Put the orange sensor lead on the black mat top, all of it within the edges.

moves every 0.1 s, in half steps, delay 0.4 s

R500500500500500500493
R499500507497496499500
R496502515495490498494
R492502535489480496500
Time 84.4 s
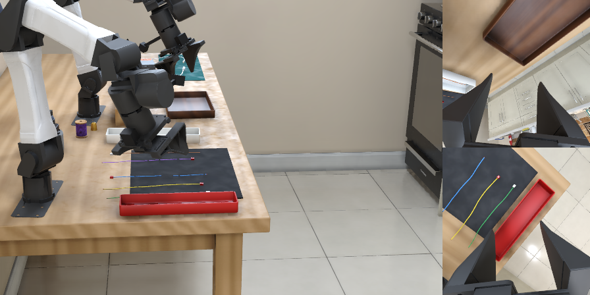C520 R475632616529592525580491441075 L472632773545589495570469564075

R490504556484468494493
R486504576479456493500
R483506588473450491493
R483506593471446490500
R484506595471444490494
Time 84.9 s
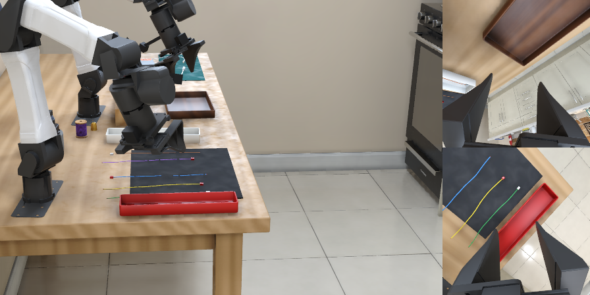C520 R474633620528593523585487449055 L472632773545589495570469564075

R485508592472446489500
R483508593472446489493
R482508596471446490500
R481508598471444490493
R483510597471446490500
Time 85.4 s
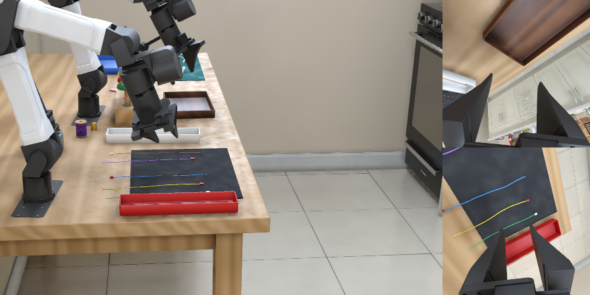C520 R470634641527595515596473493042 L472632773545589495570469564075

R485512596471444490494
R486512596471444490500
R487514597471444490495
R487514597473444491500
R487514597474444493500
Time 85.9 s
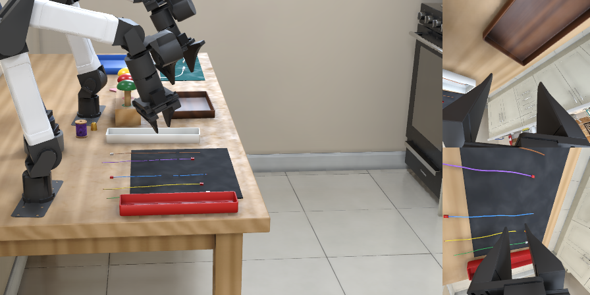C520 R466636663531595506586470541022 L472632773545589495570469564075

R488514595476444496500
R486516596479442502500
R486518594479442508500
R485522596478442510500
R481526598480446514500
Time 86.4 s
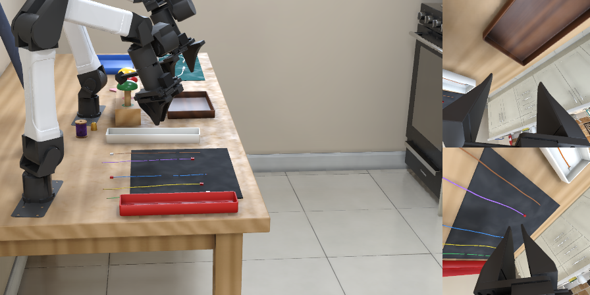C520 R463639685536593501556478580017 L472632773545589495570469564075

R478530597483454519500
R478534588488470521500
R482538573494484521500
R486538554497492517500
R491532531499496512500
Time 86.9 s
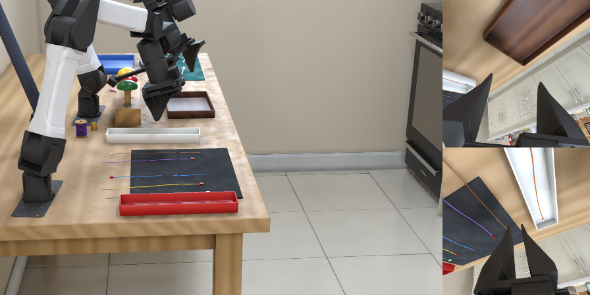C520 R459643708529596500516495599017 L472632773545589495570469564075

R495520513
R498510505
hold
hold
R501502502
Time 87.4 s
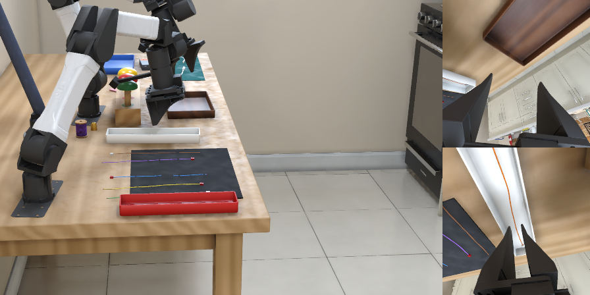C520 R456651721516599499505500600017 L472632773545589495570469564075

R499508498
R497514495
R498522492501500502500
R499526494
R501530493
R502530495
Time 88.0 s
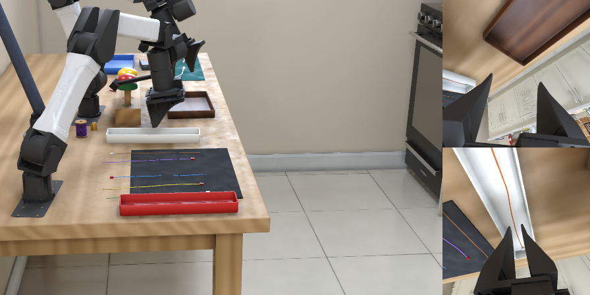C520 R456653721516599499505501600017 L472632773545589495570469564075

R500528496
R499522498
R499516498
R500516500
hold
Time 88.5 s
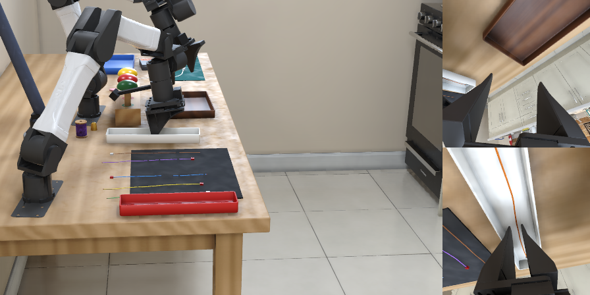C520 R456659720516599499505500600017 L472632773545589495570469564075

hold
R500512500500500500483
hold
hold
hold
R502508504499500498500
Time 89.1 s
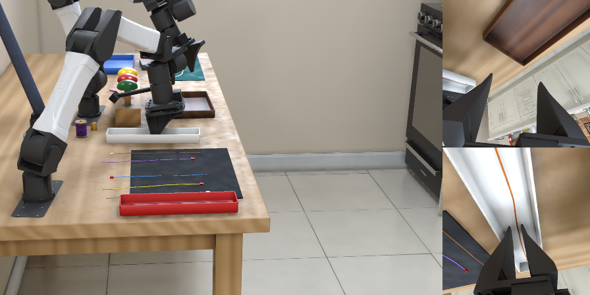C520 R456661719516599499505500600017 L472632773545589495570469564075

R502500504500500496500
R504482503499500489500
R504458503499500480500
R501432502498500474500
R501414502499502471500
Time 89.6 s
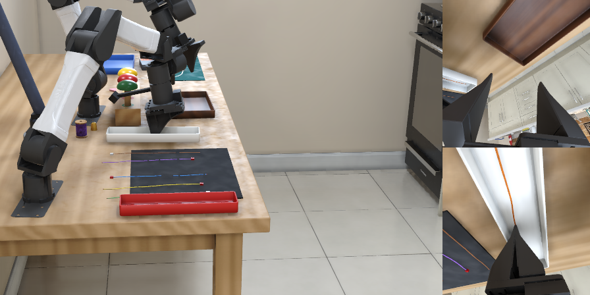C520 R456660719516599499505500600000 L472632773545589495570469564075

R500408500499502476500
R501410497498500481500
R498424496498500487500
R499446498
R499468498
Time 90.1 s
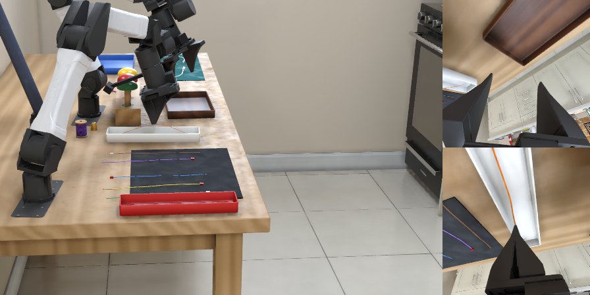C520 R456648720532595499505500600000 L472632773545589495570469564075

R500484500
hold
hold
hold
hold
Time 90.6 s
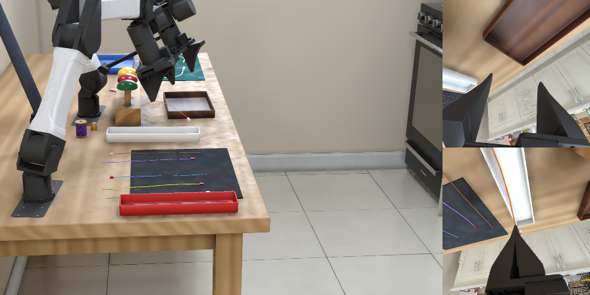C520 R456634720539592498505500600000 L472632773545589495570469564075

hold
R505502493500494500500
R513502485499486498500
R523504473499472498500
R537504457499460498500
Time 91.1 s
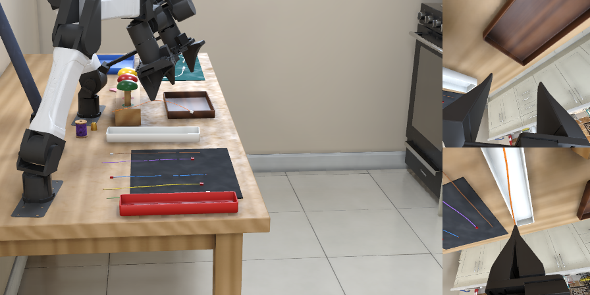C520 R456634720539592498505500600000 L472632773545589495570469564075

R546506444500446500500
R552506437502438499500
R555504431502434499500
R557502430501434497500
R558504427501432497500
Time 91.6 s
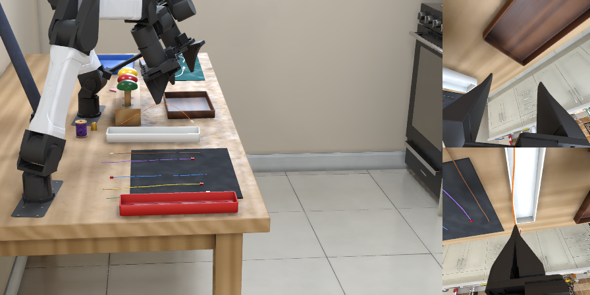C520 R461635714539592505485500599000 L472632773545589495570469564075

R558504427501432497500
R556502428502432499500
R555500431502434499500
R555500431502434499500
R555502431502434499500
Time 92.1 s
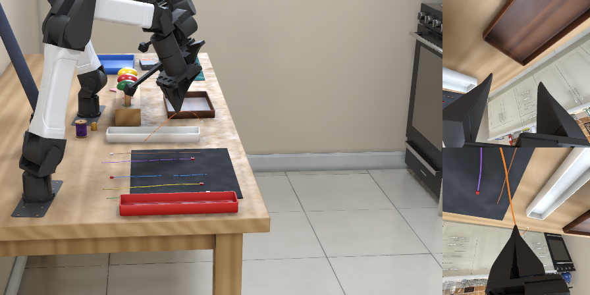C520 R474636698531592525437500578000 L472632773545589495570469564075

R557508430502432499500
R555516431502432499500
R547534437503436501500
R540554445503440501500
R525572464503454501500
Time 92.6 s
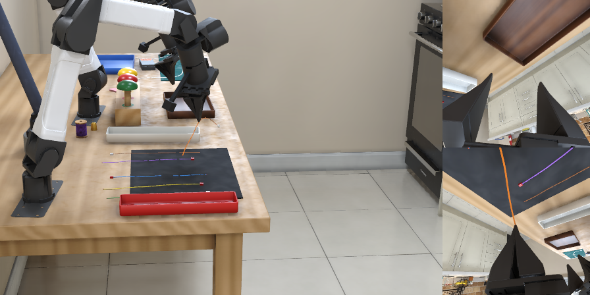C520 R487637681514591538406500534000 L472632773545589495570469564075

R514580482502470499500
R505574493
R501562497
R498544501
R501530502
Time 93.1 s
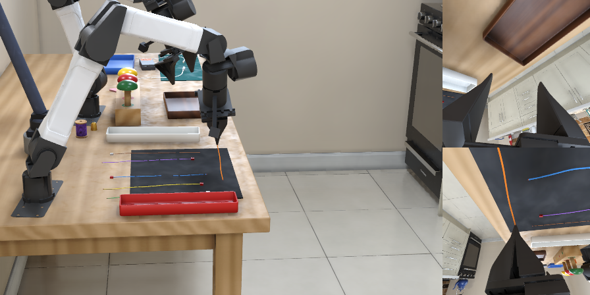C520 R496648669495591542401500489000 L472632773545589495570469564075

hold
hold
hold
hold
hold
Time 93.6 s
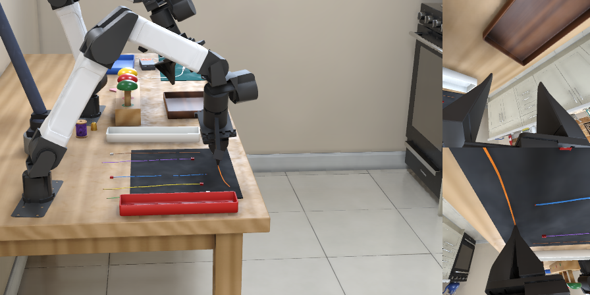C520 R497659668494591541401500485000 L472632773545589495570469564075

R498502501501500502516
hold
hold
hold
R500498500
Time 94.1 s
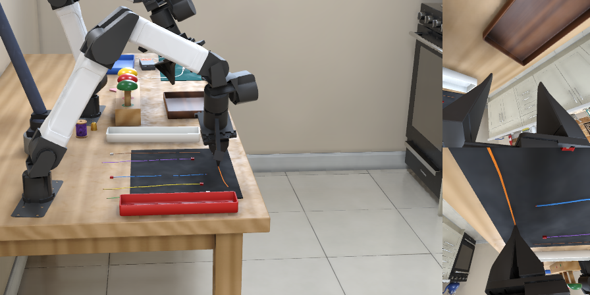C520 R497659668494591541401500485003 L472632773545589495570469564075

R500488500
R494472496500498500512
R485448487
R474430475500500500520
R461426461
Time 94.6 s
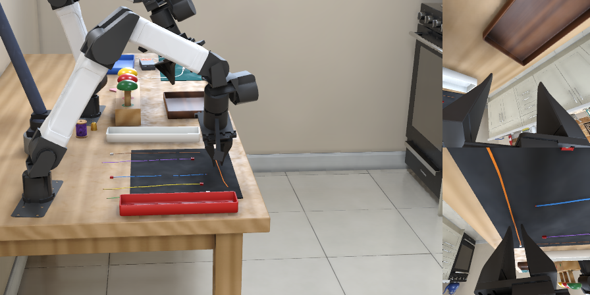C520 R497659668494591542401500485016 L472632773545589495570469564075

R450430451500500500511
R439440443
R436450442501500502512
R436458442
R444466449502500499512
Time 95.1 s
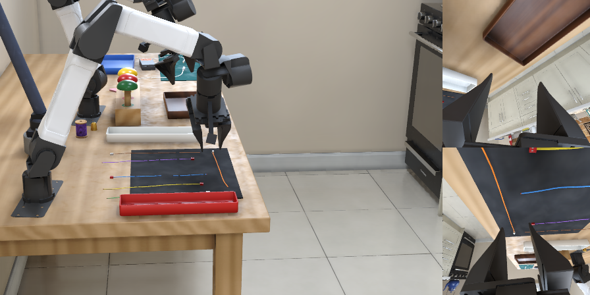C520 R492646663494591541401500485050 L472632773545589495570469564075

R457476463
R473484477
R486492489
hold
hold
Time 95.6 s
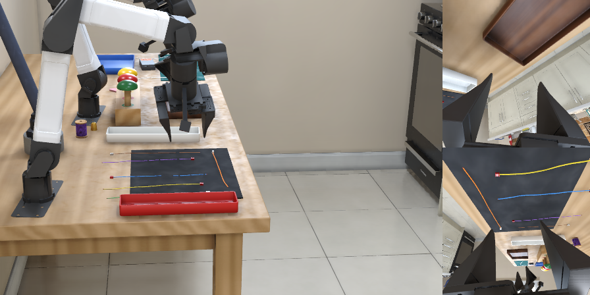C520 R478636650494591542401501485075 L472632773545589495570469564075

hold
hold
hold
hold
hold
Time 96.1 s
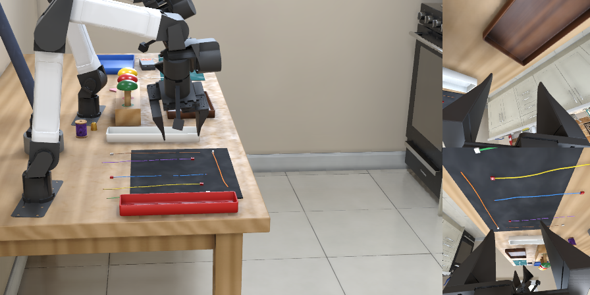C520 R476635648494591542401501485075 L472632773545589495570469564075

hold
hold
hold
hold
hold
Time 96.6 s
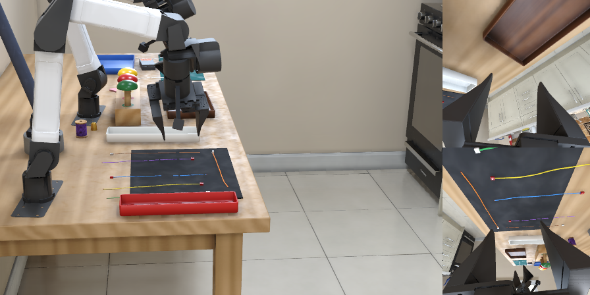C520 R476635648494591542401501485075 L472632773545589495570469564075

done
